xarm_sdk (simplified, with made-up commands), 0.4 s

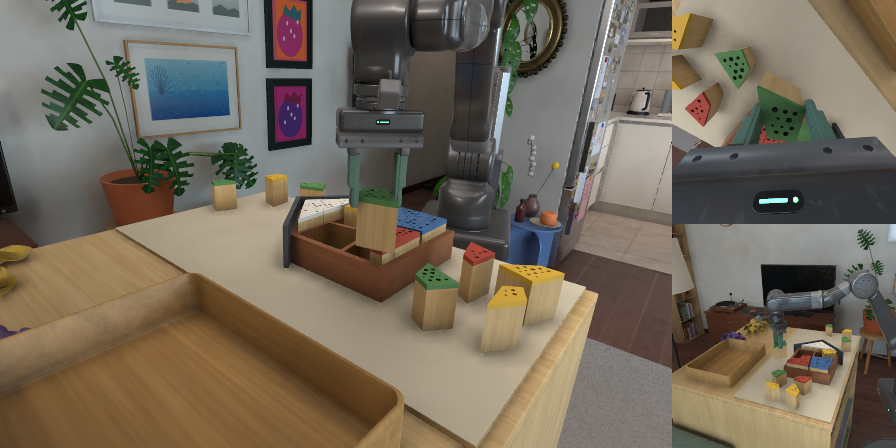R 683 -81 188, 0 0 -100, 46 -89 0, 50. Base. Camera 1226 74 354, -87 -34 -35, -37 93 2
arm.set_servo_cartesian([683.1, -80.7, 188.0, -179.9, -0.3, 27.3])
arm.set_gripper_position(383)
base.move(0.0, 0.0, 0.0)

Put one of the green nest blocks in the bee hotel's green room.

arm.set_servo_cartesian([612.8, -160.2, 188.1, -179.7, 0.2, 63.7])
arm.set_gripper_position(306)
base.move(0.1, 0.0, 0.0)
